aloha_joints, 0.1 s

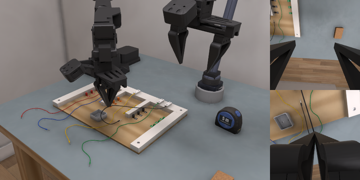R joints 46 29 71 0 81 62, 399 -115 106, -1 -1 -100, 27 96 -1, 0. L joints 54 21 55 0 101 53, 335 96 259, 4 -4 -100, 2 100 -4, 66. Camera 838 349 478, -68 -57 -46, -64 77 1
[0.939, 0.365, 0.952, -0.005, 1.768, 0.918, 1.00, 0.807, 0.507, 1.237, 0.004, 1.412, 1.081, 0.00]

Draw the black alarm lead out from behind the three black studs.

[0.939, 0.365, 0.952, -0.005, 1.768, 0.918, 1.00, 0.816, 0.550, 1.076, 0.002, 1.506, 0.988, 0.00]
